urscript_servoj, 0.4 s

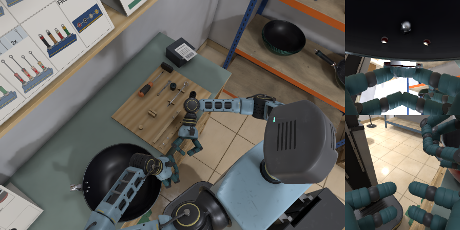R joints 36 25 -64 89 106 -84 -5, 281 34 77, -67 58 -46, 62 78 8, 13, tips 19 -14 109, 19 15 109, -19 15 110, -19 -15 109. L joints 56 71 -87 133 -88 57 30, 259 113 88, -24 -52 -82, 92 -40 -2, 20, tips 19 18 108, 19 -18 108, -19 -5 107, -19 5 107. Torso joints 778. Base. Camera 105 348 1090, 32 -34 -88, -60 -80 9
servoj([0.6362, 0.4331, -1.1132, 1.5568, 1.8482, -1.4695, -0.0947]) # right
rq_move(225) # right
set_thumb([0.019, -0.014, 0.109]) # right
set_index([0.019, 0.015, 0.109]) # right
set_middle([-0.019, 0.015, 0.110]) # right
set_ring([-0.019, -0.015, 0.109]) # right
servoj([0.9781, 1.2310, -1.5241, 2.3293, -1.5285, 0.9866, 0.5266]) # left
rq_move(210) # left
set_thumb([0.019, 0.018, 0.108]) # left
set_index([0.019, -0.018, 0.108]) # left
set_middle([-0.019, -0.005, 0.107]) # left
set_ring([-0.019, 0.005, 0.107]) # left
set_torso([0.778])
set_base([0.000, 0.000, 0.0000])

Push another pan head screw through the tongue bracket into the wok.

servoj([0.8789, 0.3951, -1.2605, 1.6238, 1.6083, -1.5184, 0.3275]) # right
set_thumb([0.019, -0.015, 0.109]) # right
set_index([0.019, 0.014, 0.109]) # right
servoj([0.9790, 1.2321, -1.5235, 2.3315, -1.5286, 0.9874, 0.5283]) # left
rq_move(244) # left
set_thumb([0.019, 0.008, 0.102]) # left
set_index([0.019, -0.002, 0.098]) # left
set_middle([-0.019, 0.007, 0.097]) # left
set_ring([-0.019, -0.007, 0.097]) # left
